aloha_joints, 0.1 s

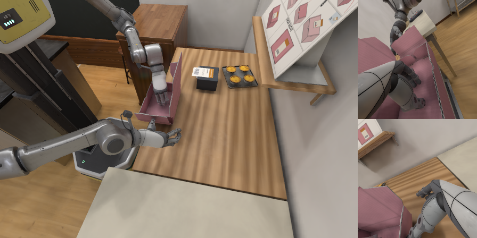R joints 27 41 -57 95 29 -22 101, 643 -96 911, 3 86 -52, 96 -17 -23, 104, tips 9 -10 133, 24 107 136, 7 113 135, -12 113 131. L joints 21 33 -49 104 40 -53 -12, 545 100 840, 9 3 -100, -43 90 -2, 38, tips 14 -23 135, 25 -77 136, 6 -77 135, -11 -78 131. Torso joints 875. Base. Camera 812 -436 1478, -18 55 -81, 96 27 -3
[0.366, 0.582, -0.852, 1.824, 0.694, -0.928, -0.216, 0.36, 0.014, -0.023, 0.135, 0.025, -0.077, 0.136, 0.006, -0.077, 0.135, -0.011, -0.078, 0.131, 0.472, 0.719, -0.987, 1.650, 0.512, -0.376, 1.756, 1.00, 0.009, -0.010, 0.133, 0.024, 0.107, 0.136, 0.007, 0.113, 0.135, -0.012, 0.113, 0.131, 0.875, 0.000, 0.000, 0.000]

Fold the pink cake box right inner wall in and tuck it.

[0.363, 0.576, -0.859, 1.802, 0.694, -0.916, -0.228, 0.42, 0.014, -0.023, 0.134, 0.027, -0.087, 0.137, 0.006, -0.077, 0.135, -0.011, -0.078, 0.131, 0.471, 0.611, -0.924, 1.670, 0.416, -0.600, 1.862, 0.99, 0.009, -0.009, 0.134, 0.025, 0.112, 0.135, 0.007, 0.113, 0.135, -0.012, 0.113, 0.131, 0.874, 0.000, 0.000, 0.000]
